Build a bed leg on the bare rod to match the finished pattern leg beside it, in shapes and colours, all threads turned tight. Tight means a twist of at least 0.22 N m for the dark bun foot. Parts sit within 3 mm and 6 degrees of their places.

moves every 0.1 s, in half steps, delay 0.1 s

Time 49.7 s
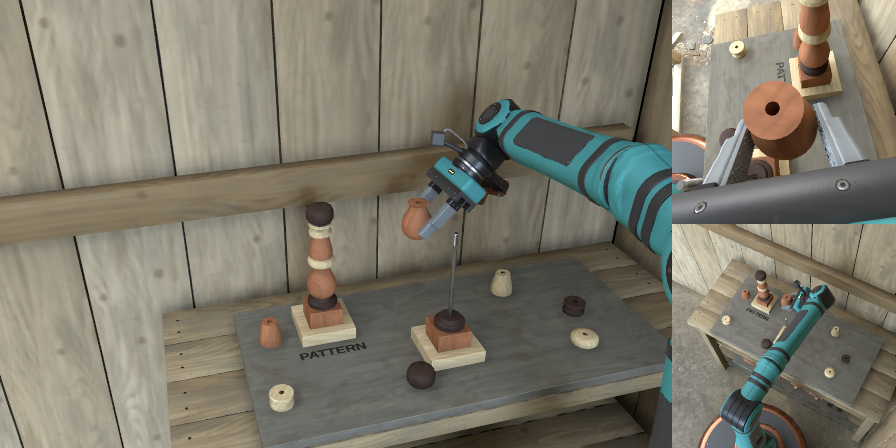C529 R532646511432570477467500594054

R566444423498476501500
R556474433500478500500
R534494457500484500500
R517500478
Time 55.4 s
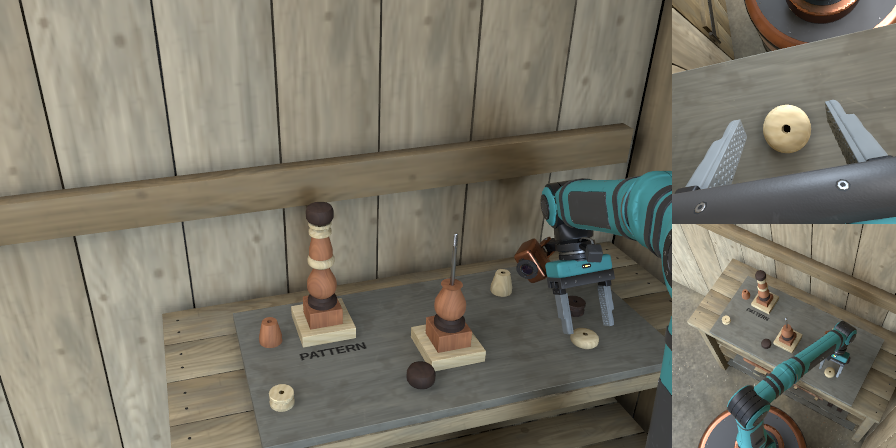C529 R612695498515586452404500471074

hold
hold
hold
R496516497
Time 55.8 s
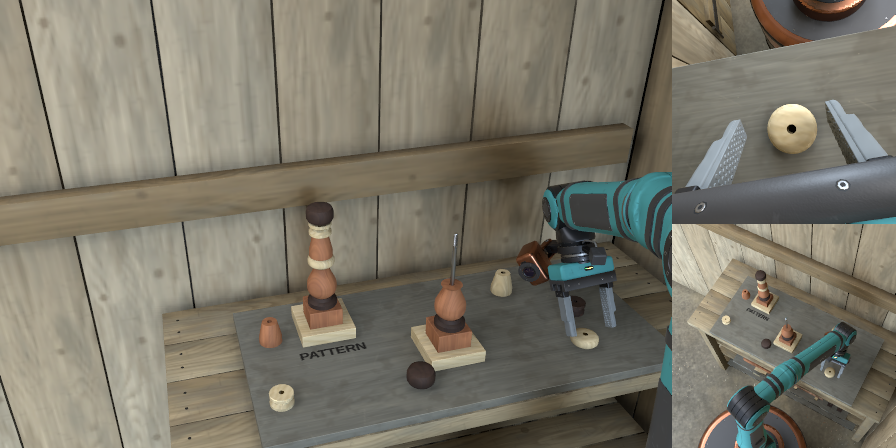C529 R613696498515587453405500469074

R495530496
R495536496
R496526497
hold
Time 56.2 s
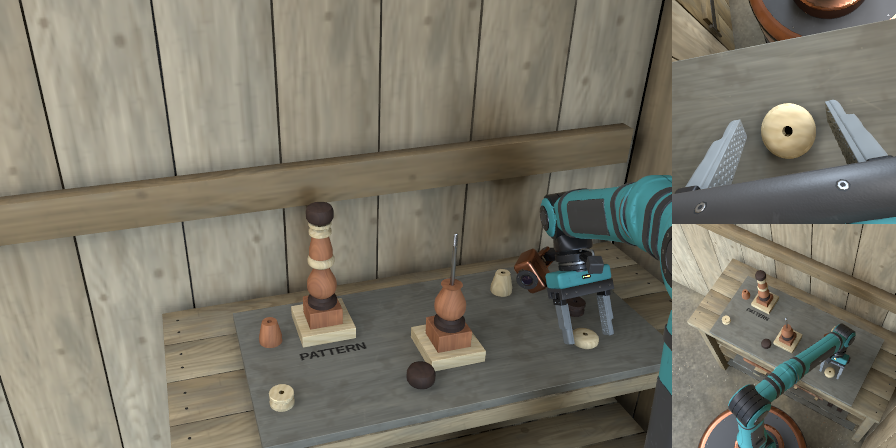C529 R612700498515587452405500469074

hold
hold
R501498497500500500460
R501498497500500500460
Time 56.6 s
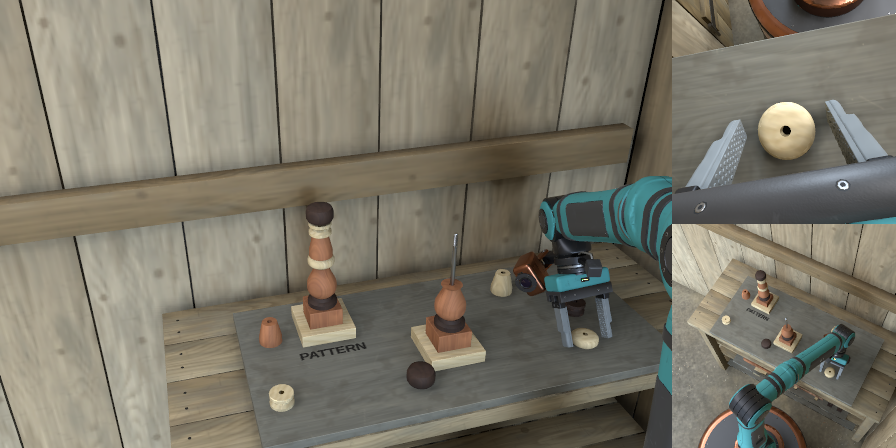C529 R612701498515587453405500469073

R501498497500500500466
hold
R497484499500496500500
R496460500500488500500
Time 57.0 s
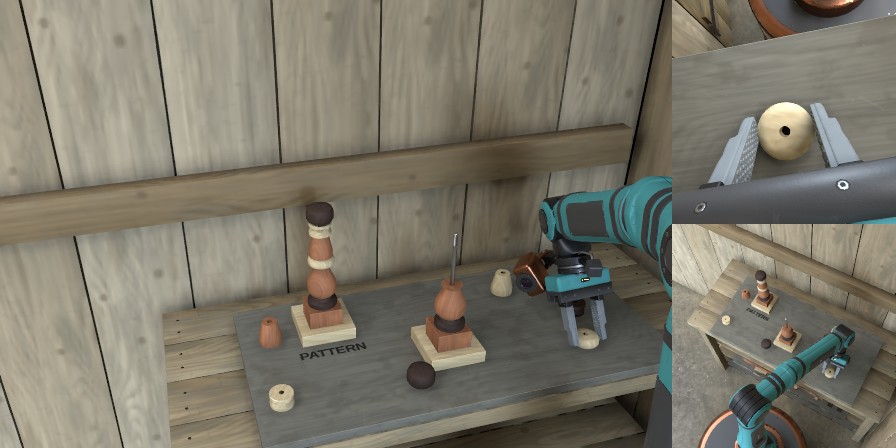C529 R612701498515587452405500469048

R486432499500478500500
R474408497502468499500
R460396494500460500500
R451394491500456500500
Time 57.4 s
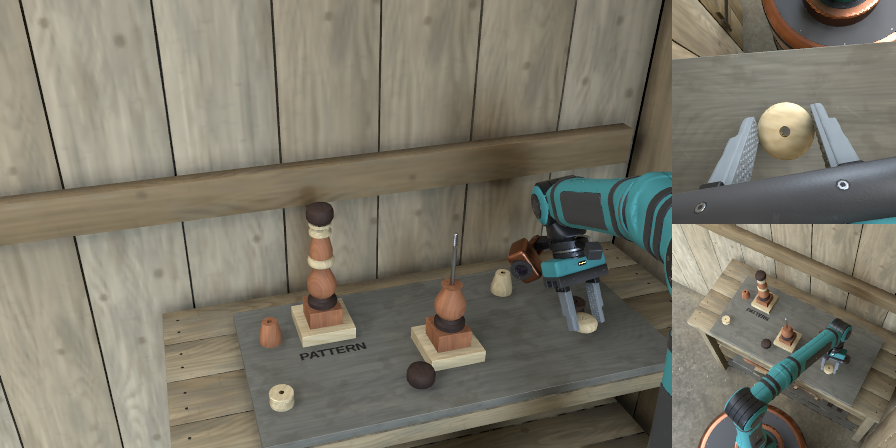C529 R609690498522587455410500456048

R447398492500454500500
R446400491500454500500
R446402491500454500500
R447402491500454500500
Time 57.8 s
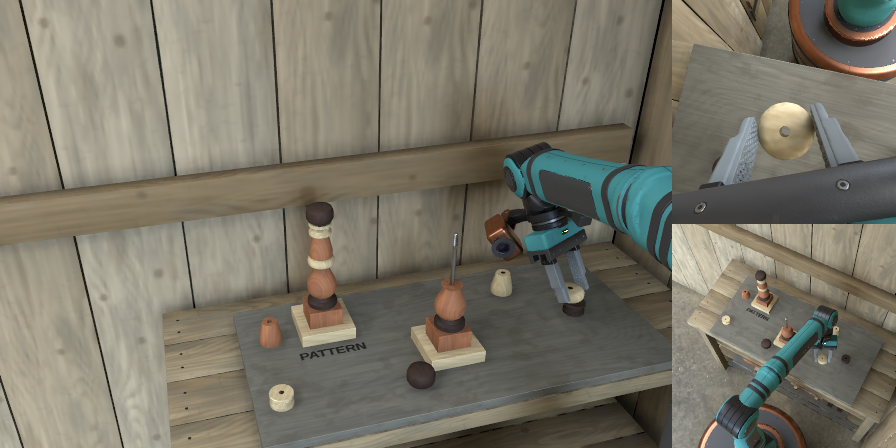C529 R600672496533587463426500433048

R446404491498454500500
R444402492498454500500
R442408493500454500500
R436414494500454500500
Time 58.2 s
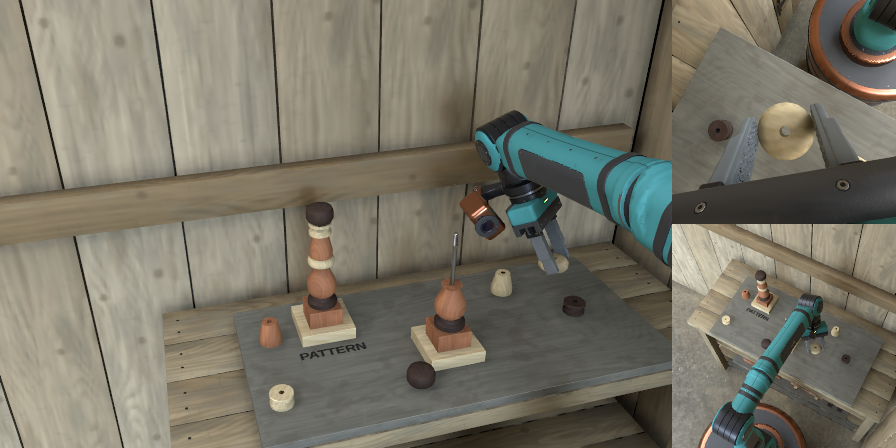C529 R590656495542587474447500415048

R431422497500454500500
R423430497500456500500
R414440499500456500500
R403450501500454500500
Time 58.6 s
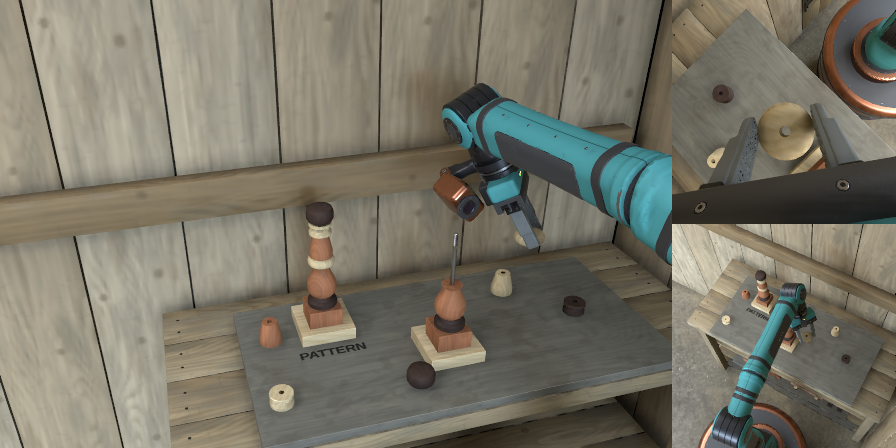C529 R578643495548587486472500404048

R394464503500454500500
R385476506500454500500
R391488506500458500500
R408494506500464500500
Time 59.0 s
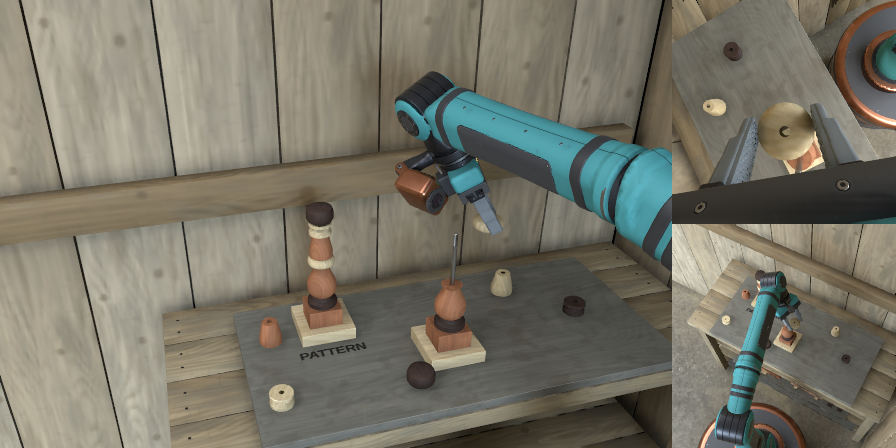C529 R559637496550586500500500400048

R439500504499476501500
R469500501
R492500499501496502500
hold
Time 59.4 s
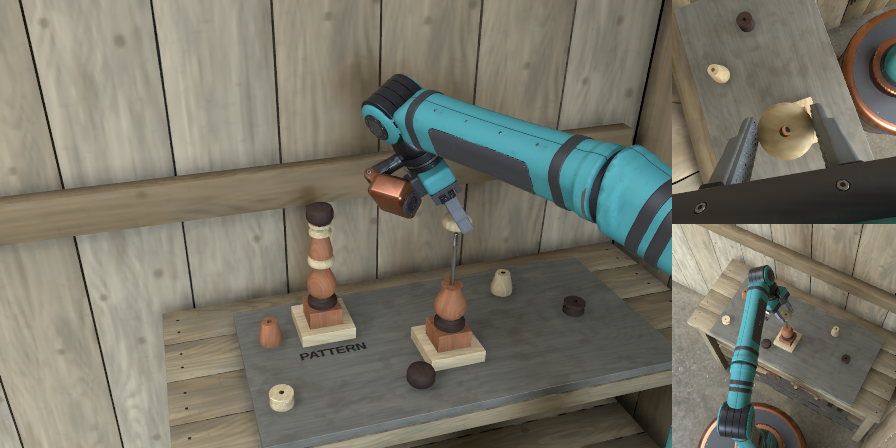C529 R549637497550586506514500401048

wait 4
R503496498
hold
hold
R503506498
R502516496
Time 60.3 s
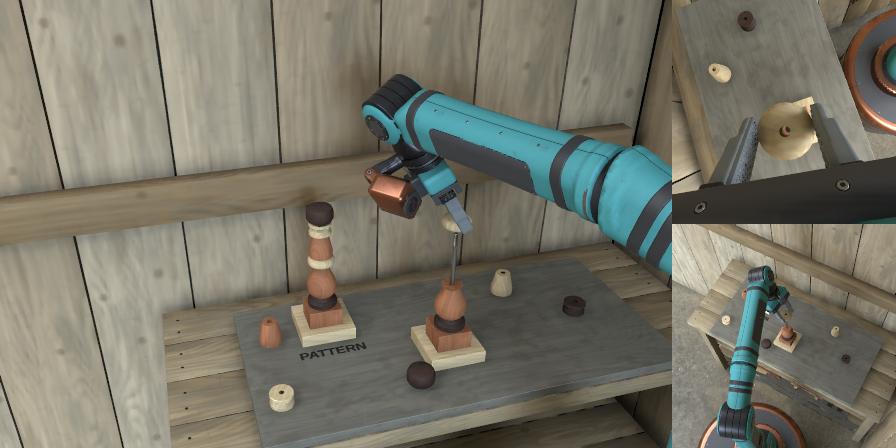C529 R549637497550586507514500401048

R502524496
R502530496
R502548499
R502566499
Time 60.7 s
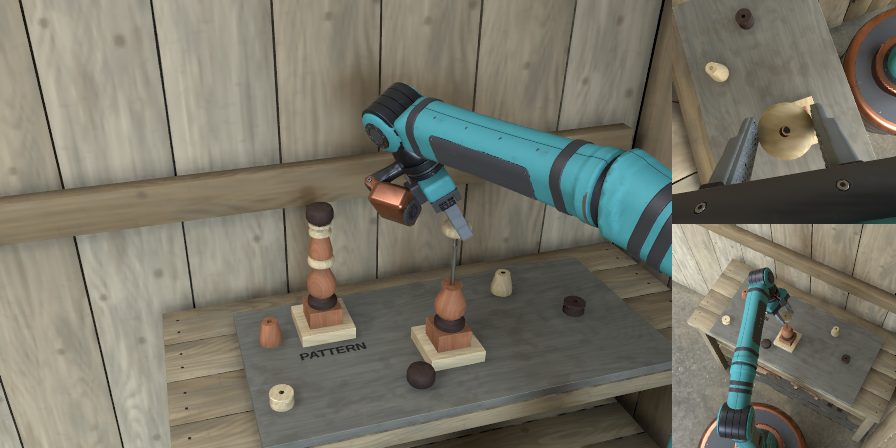C529 R549640497550586507514500401048

R502582499
R500588497
R502584496
R502572496
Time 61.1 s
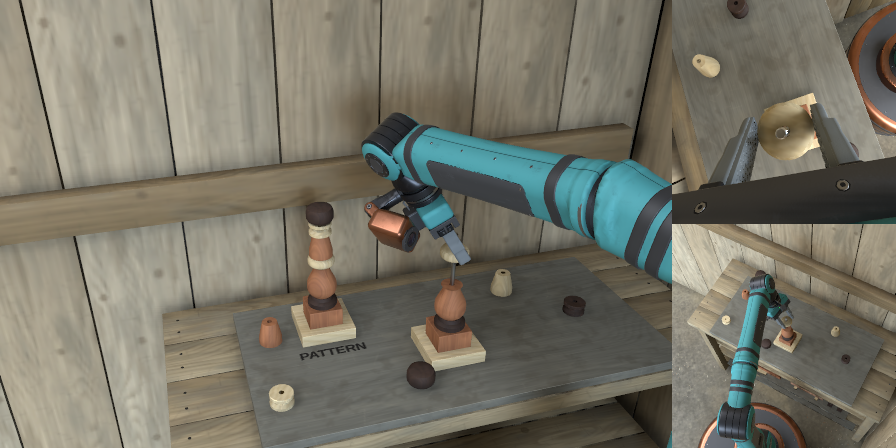C529 R549654497550586507514500401048

R503552498
R502534499
R502516499
R500506497498500501526
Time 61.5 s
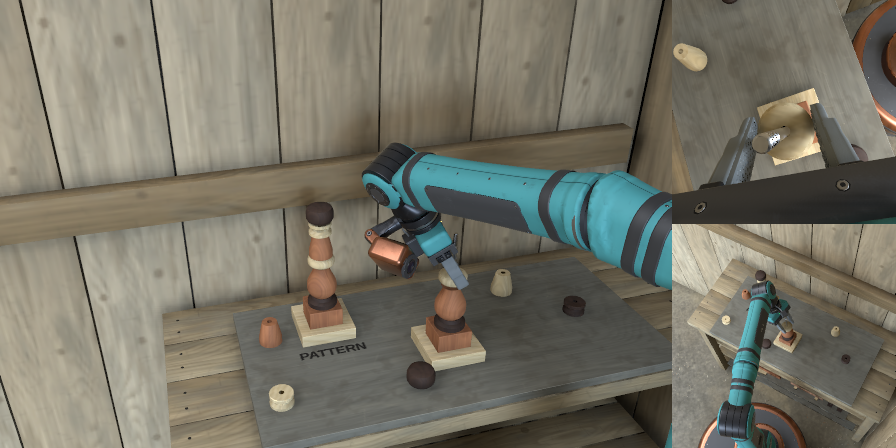C529 R549664497550586507514500401048

hold
hold
hold
hold
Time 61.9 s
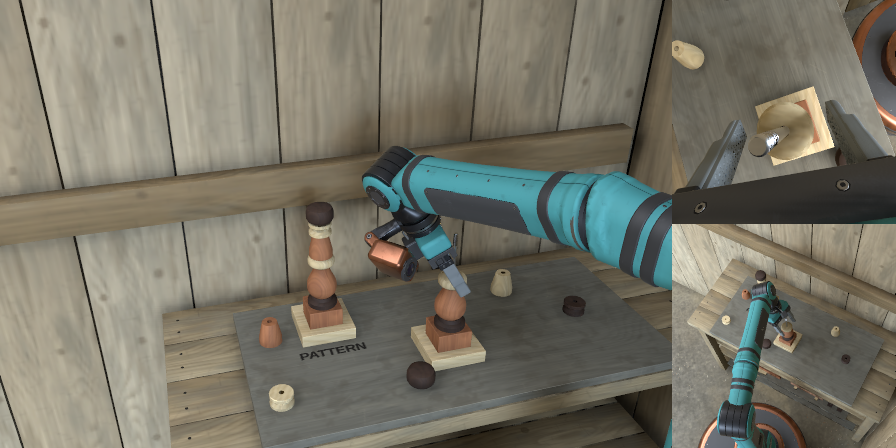C529 R549666497550587507514500401074

hold
R479500493502496499500
R453504486502492496500
R419512477502486493500
R397520470503484490500
R383526467503484490500
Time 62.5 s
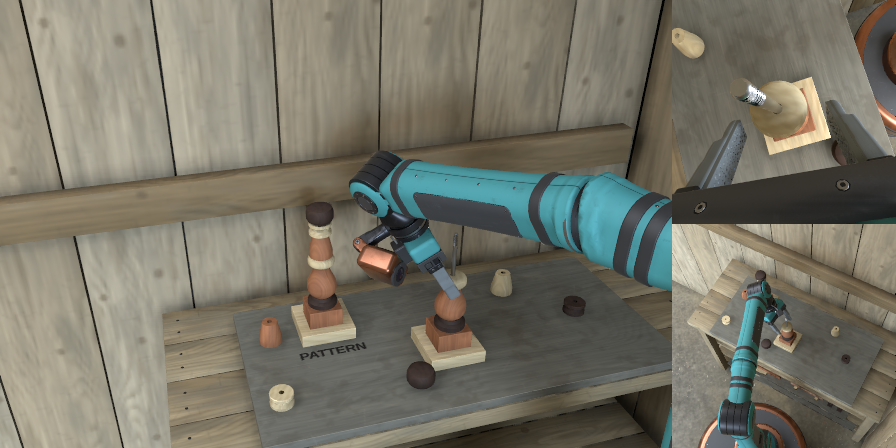C529 R542666495551586509518500402074

R379528466501484492500
R377528472501482492500
R376528479503482493500
R375530489503482493500
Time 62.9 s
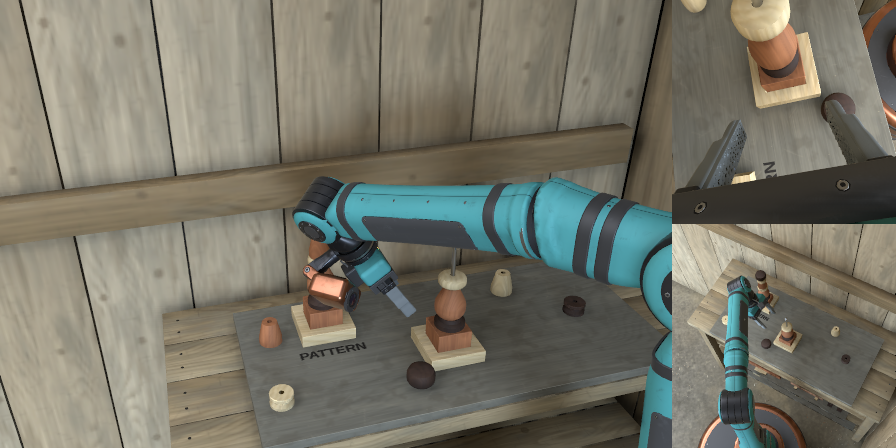C529 R522671490555582516528500404074

R375532501501482494494
R375532513502482496500
R376530526501482497500
R379530537502482499500
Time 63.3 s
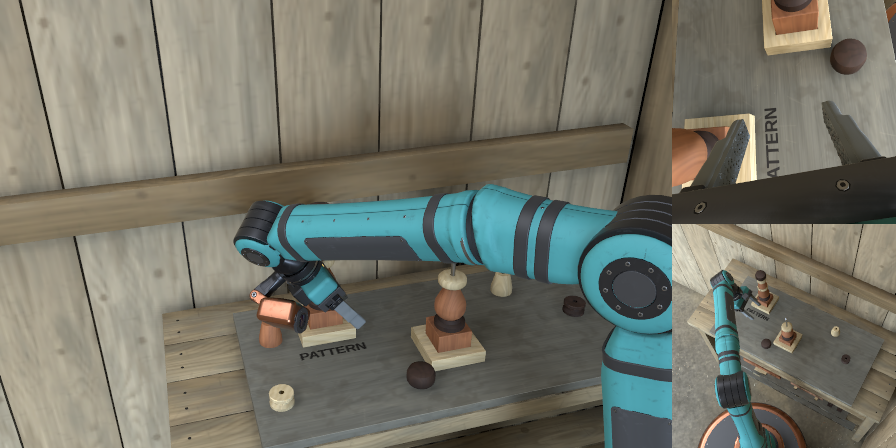C529 R499677490556580523538500408068

R384530550502482499500
R389530560502484499500
R397530563500484500500
R417532554500486500500
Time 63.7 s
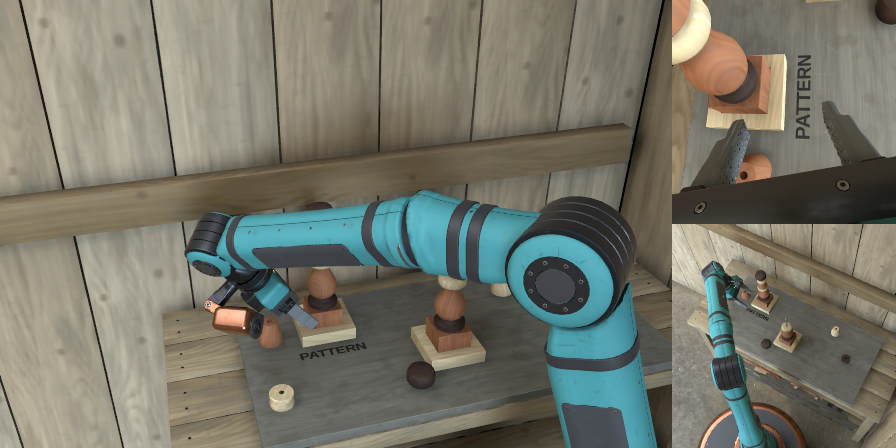C529 R479683498554579529547500412068

R441532540501486502500
R468520521
hold
R498500501
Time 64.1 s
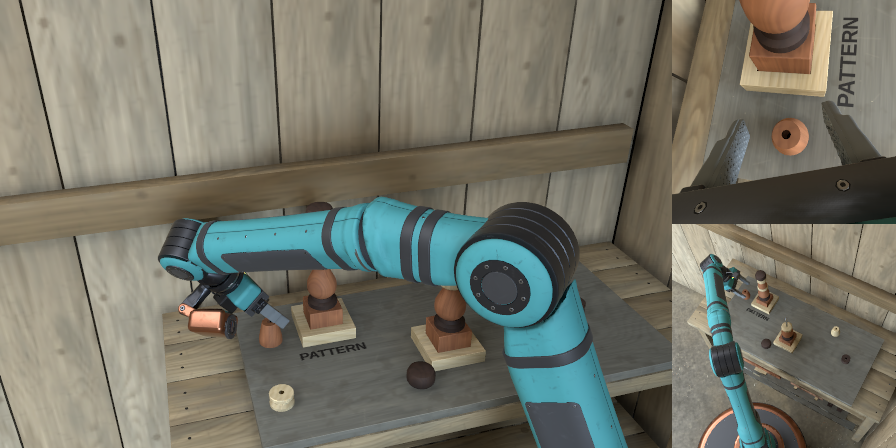C529 R466688506552579533554500416068

hold
hold
R501518497
R503540497
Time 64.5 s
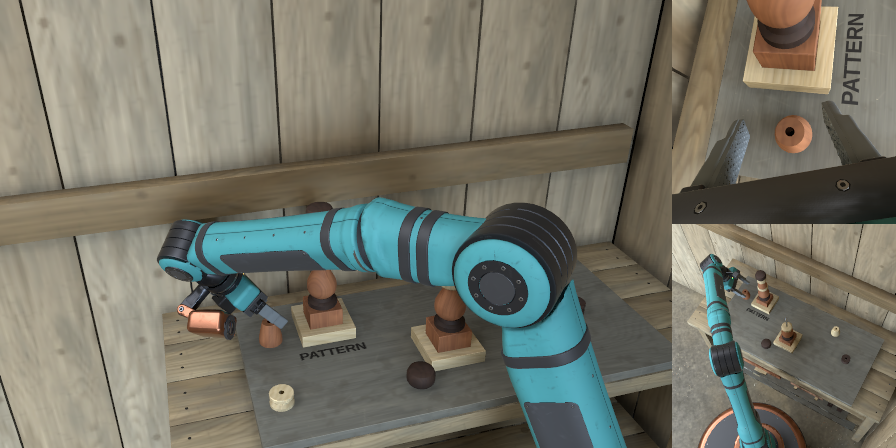C529 R466689506551579534554500416068

R503558497
R503560497
R503546497
R503528497
